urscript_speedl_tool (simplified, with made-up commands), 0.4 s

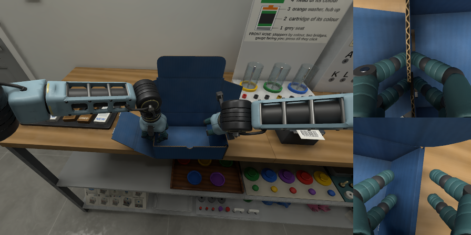R 155 435 408, 9 78 62, 97 -21 12, 43, tips 18 -30 131, 19 30 131, -19 29 131, -19 -29 131. L -73 478 395, 2 98 21, 100 0 -8, 0, tips 19 3 130, 19 -9 130, -19 -5 128, -19 7 130. Base. Camera 1350, 0 70 72, 100 0 0

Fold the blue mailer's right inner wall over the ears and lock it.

right: speedl(in_tool([-0.002, -0.002, 0.040, 0.13, -0.05, 0.36]), a=5)
right: rq_move(156)
right: set_thumb([0.000, 0.000, 0.000])
right: set_index([0.000, 0.000, 0.000])
right: set_middle([0.000, 0.000, 0.000])
right: set_ring([0.000, 0.000, 0.000])
left: speedl(in_tool([0.000, 0.002, 0.000, 0.00, 0.00, 0.00]), a=5)
left: rq_move(255)
left: set_thumb([0.000, 0.000, 0.000])
left: set_index([0.000, 0.000, 0.000])
left: set_middle([0.000, 0.000, 0.000])
left: set_ring([0.000, 0.000, 0.000])
set_base([0.000, 0.000, 0.000])
